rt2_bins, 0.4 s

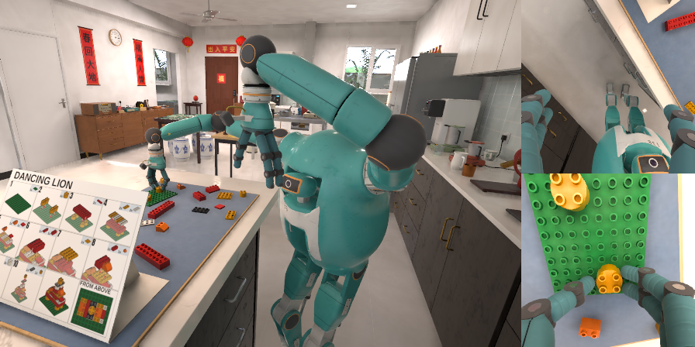R 440 -593 44, -2 -3 -100, 46 -89 2, 31, tips 0 -24 145, 12 23 146, -12 24 147. L 415 146 322, 0 0 -100, 0 -100 0, 126, tips 0 75 145, 12 -74 147, -12 -74 147. Base. Camera 734 622 502, -55 -78 -31, -82 57 4

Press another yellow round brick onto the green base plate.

0 123 117 149 128 128 109 168 128 126 128 128 130 128 128 129 128 128 128 128 128 128 128 0 128 128 128 128 128 128 128 128 128 128 128 128
